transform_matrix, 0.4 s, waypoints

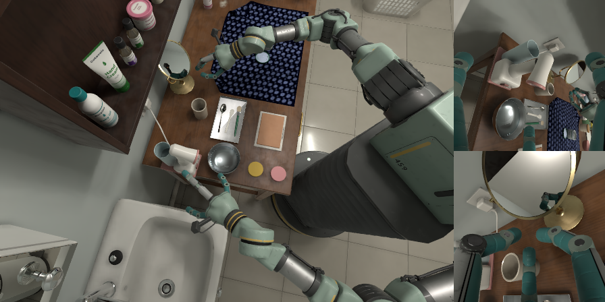R 334 -716 160, 78 -37 -51, -55 -1 -83, 22, tips 0 -20 146, 16 9 147, -16 9 147. L 579 -299 252, 22 -85 -48, 12 -47 88, 142, tips 0 82 147, 71 -41 147, -71 -41 147. Camera 547 -179 932, -14 -24 -96, -84 54 -1
right matrix: -0.302 -0.550 0.778 0.334 -0.930 -0.010 -0.368 -0.716 0.210 -0.835 -0.509 0.160; gripper: 0.022; thumb: 0.000 -0.020 0.146; index: 0.016 0.009 0.147; middle: -0.016 0.009 0.147
left matrix: 0.968 0.118 0.221 0.579 0.250 -0.466 -0.849 -0.299 0.003 0.877 -0.480 0.252; gripper: 0.142; thumb: 0.000 0.082 0.147; index: 0.071 -0.041 0.147; middle: -0.071 -0.041 0.147

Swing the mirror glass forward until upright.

right matrix: -0.327 -0.573 0.751 0.318 -0.902 -0.047 -0.429 -0.739 0.281 -0.818 -0.502 0.159; gripper: 0.007; thumb: 0.000 -0.012 0.147; index: 0.010 0.006 0.147; middle: -0.008 0.004 0.147
left matrix: 0.968 0.118 0.221 0.579 0.250 -0.465 -0.849 -0.299 0.003 0.877 -0.480 0.252
